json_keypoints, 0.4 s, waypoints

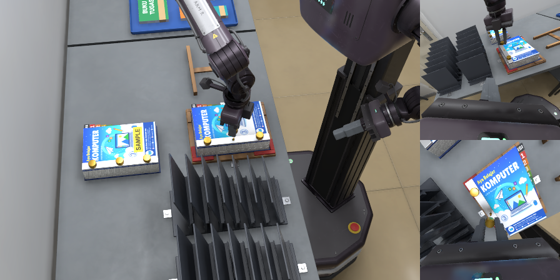R 331 -82 121, 0 0 -100, -83 -56 0, 20. L 154 126 187, 75 -43 -51, -63 -69 -35, 0. Base. Camera 878 563 1252, -34 -47 -82, -81 58 0
{"right": {"points": [330.9, -81.5, 241.3, 347.9, -70.4, 121.3, 314.2, -93.0, 121.3]}, "left": {"points": [64.3, 177.9, 248.0, 147.8, 119.4, 183.8, 160.4, 133.1, 190.9]}, "base": [0.0, 0.0, 0.000]}

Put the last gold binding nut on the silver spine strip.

{"right": {"points": [329.3, -82.7, 209.8, 337.7, -77.4, 89.8, 321.0, -88.6, 89.8]}, "left": {"points": [64.4, 177.8, 248.0, 147.8, 119.2, 183.8, 160.5, 133.0, 190.9]}, "base": [0.1, 0.0, 0.000]}
